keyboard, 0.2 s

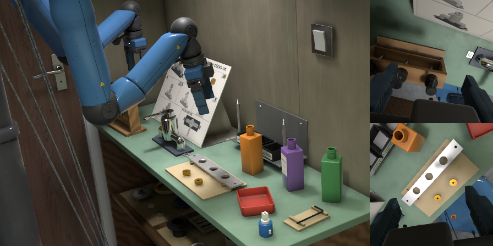R 6 544 1601, 19 98 7, -19 11 -97, 94. L -237 569 2139, 0 100 0, 57 0 -82, 94. Base. Camera 801, -4 35 94, 99 10 0

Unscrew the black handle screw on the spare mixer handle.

B 20 21 -1.1
